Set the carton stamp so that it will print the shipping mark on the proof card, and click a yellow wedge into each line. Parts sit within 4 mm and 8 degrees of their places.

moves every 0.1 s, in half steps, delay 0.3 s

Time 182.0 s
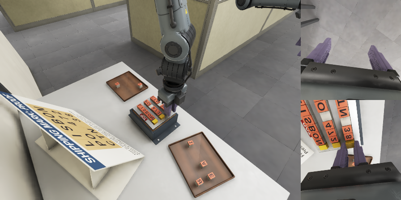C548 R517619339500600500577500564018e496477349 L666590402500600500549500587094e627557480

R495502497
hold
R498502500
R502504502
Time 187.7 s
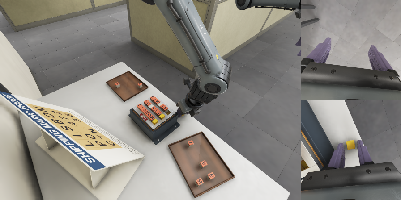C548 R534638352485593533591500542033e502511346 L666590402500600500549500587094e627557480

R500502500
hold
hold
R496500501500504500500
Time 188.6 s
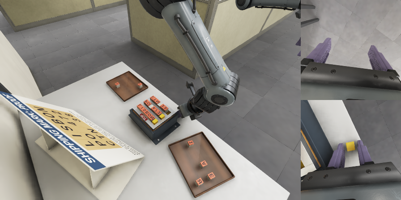C548 R533639352482589542592500540033e507518345 L666590402500600500549500587094e627557480

hold
R500498500498500500500
R500486498487500495500
R501474496474500488500
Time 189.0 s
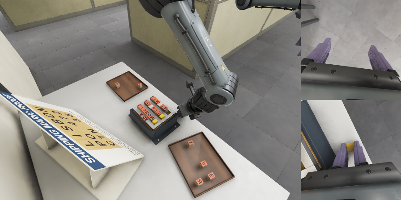C548 R533639353482589542592500539019e506518346 L666590402500600500549500587094e627557480

R501474496461498483500
R503484497450498476500
R505492497445500473500
R505494495445500473500
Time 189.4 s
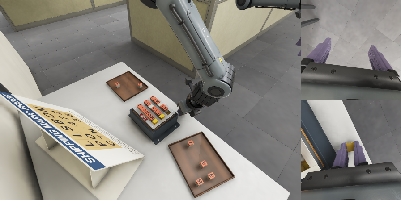C548 R533636352486594532592500539018e502511346 L666590402500600500549500587094e627557480

R505496495448498476500
R503498495451498479500
R503500497455500480500
R501502496459500481500
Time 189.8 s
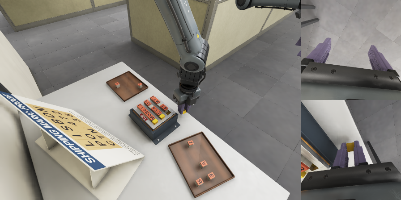C548 R534634351503600493592500540018e495498347 L666590402500600500549500587094e627557480

R501504494459498482500
R501508494459498482500
R501518496457498482500e504622530
R498524498464498486500e511614533
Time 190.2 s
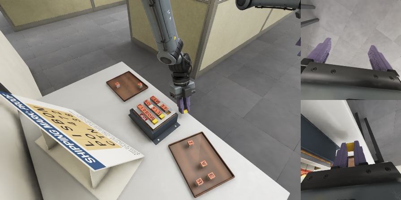C548 R535633351518590461592499540018e494503348 L666590402500600500549500587094e627557480

R502524500481498492500
R502518498495500497515
R500510498498500500500
hold
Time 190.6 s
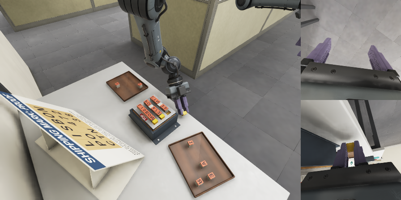C548 R535636350528573437591500541018e495525353 L666590402500600500549500587094e627557480

hold
hold
hold
R502498498505500503500
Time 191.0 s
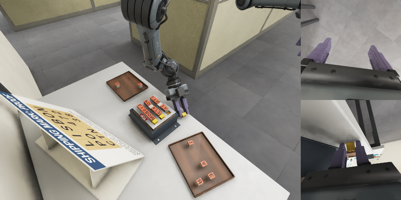C548 R535638350529570435591500541032e495529355 L666590402500600500549500587094e627557480

R502492498515500507500
R503492497524498510500
R501496496534498514500
R500498498539500517500
